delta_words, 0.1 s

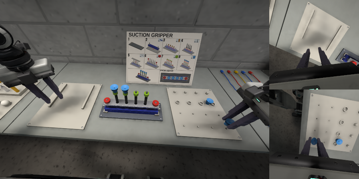R 385 384 172, 0 100 0, 6 0 100, 25. L -357 346 268, 0 100 0, 85 0 52, 38. Base. Head 3 47. Camera 444, 0 74 68, 100 0 0

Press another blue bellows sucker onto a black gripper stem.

R left 14 up 48 away 3 tipaway 0 close 25 L right 0
